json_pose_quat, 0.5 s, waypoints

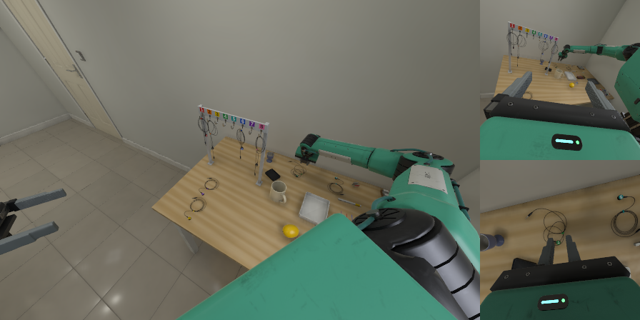R 528 -695 124, 17 -36 -92, -87 -50 3, 24. L 474 228 466, 13 -98 -15, -97 -16 18, 110. Base. Head -29 44. Camera 126 -41 782, 63 -35 -69, -48 -88 0
{"right": {"position": [0.528, -0.695, 0.124], "rotation": [0.116, 0.849, -0.487, 0.169], "gripper": 0.024}, "left": {"position": [0.474, 0.228, 0.466], "rotation": [0.471, 0.614, -0.445, 0.451], "gripper": 0.110}, "base": [0.000, 0.000, 0.000], "head": [-0.502, 0.762]}

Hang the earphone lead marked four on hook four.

{"right": {"position": [0.530, -0.719, 0.067], "rotation": [0.120, 0.806, -0.552, 0.177]}, "left": {"rotation": [0.472, 0.614, -0.444, 0.450]}}
